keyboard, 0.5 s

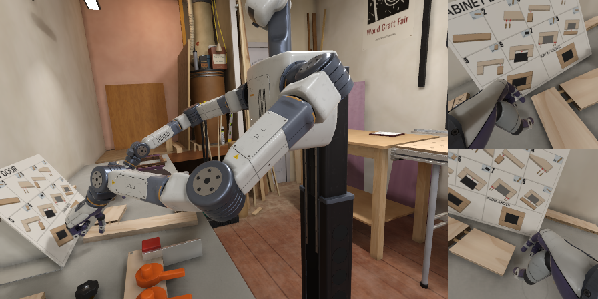R -485 337 918, 7 94 -33, -98 0 -19, 23, tips 16 20 125, 16 73 125, 7 44 74, -10 40 66, -21 39 59. L -432 336 634, -7 94 34, 98 0 19, 23, tips 16 -20 125, 15 -73 126, 6 -43 74, -10 -41 66, -22 -39 60. Base. Camera 386, -1 18 98, 100 8 0

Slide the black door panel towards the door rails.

R> z73 thumb -1 -53 -15 index 5 54 -17 middle -3 74 38 ring -4 61 47 little -7 41 43
